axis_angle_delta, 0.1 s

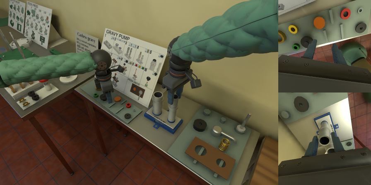R 798 -414 167, 0 0 -100, -78 63 0, 38. L 866 -108 68, 0 0 -100, -87 -49 0, 44. Base. Camera 310 -367 637, 72 14 -68, 16 -99 -3

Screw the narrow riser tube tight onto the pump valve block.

right position: 0.0 -0.1 -0.1; rotation: 0.01 0.00 1.00 14.4
left position: 0.0 0.0 -0.1
base: 0.0 0.0 0.0
